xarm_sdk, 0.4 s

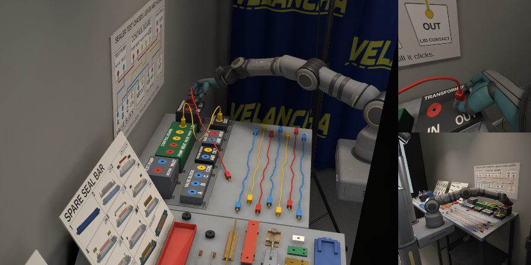R 714 -239 101, 44 57 -70, 76 -65 -5, 13, tips 13 22 104, 13 58 105, 5 37 58. Base. Camera 342 1757 969, 15 -88 -44, -98 -19 3
arm.set_servo_cartesian([713.7, -239.1, 101.2, -176.0, -45.6, 46.8])
arm.set_gripper_position(140)
arm.move_thumb(13.4, 21.6, 104.4)
arm.move_index(12.8, 57.6, 105.4)
arm.move_middle(5.1, 37.2, 57.6)
base.move(0.0, 0.0, 0.0)

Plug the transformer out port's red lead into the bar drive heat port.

arm.set_servo_cartesian([696.9, -257.1, 130.6, -176.0, -45.6, 47.3])
arm.set_gripper_position(134)
arm.move_thumb(13.0, 21.6, 104.4)
arm.move_index(12.7, 57.1, 105.3)
arm.move_middle(5.1, 37.3, 60.5)
base.move(0.2, -0.2, 0.0)
